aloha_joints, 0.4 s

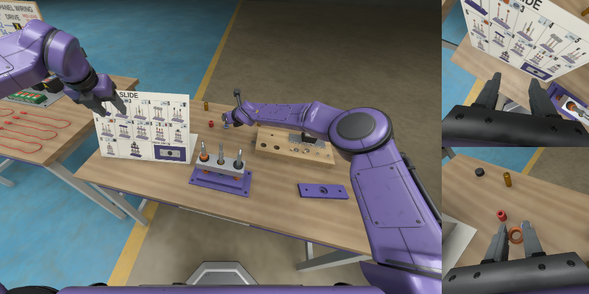R joints 105 9 45 64 84 19 40, 747 -31 119, 68 33 -65, 44 -90 0, 27. L joints 148 57 46 101 77 94 16, 546 331 314, 34 6 -94, 18 -98 0, 51. Torso joints 685. Base. Head 0 50. Camera 127 0 636, 64 0 -77, 0 -100 0
[2.579, 0.993, 0.806, 1.757, 1.338, 1.639, 0.277, 0.54, 1.841, 0.163, 0.782, 1.120, 1.461, 0.329, 0.703, 0.29, 0.685, 0.000, 0.000, 0.000, -0.001, 0.872]

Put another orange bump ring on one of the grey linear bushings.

[2.580, 0.995, 0.805, 1.760, 1.337, 1.639, 0.277, 0.54, 1.838, 0.248, 0.966, 1.184, 1.238, 0.524, 0.719, 0.24, 0.685, 0.000, 0.000, 0.000, -0.001, 0.872]
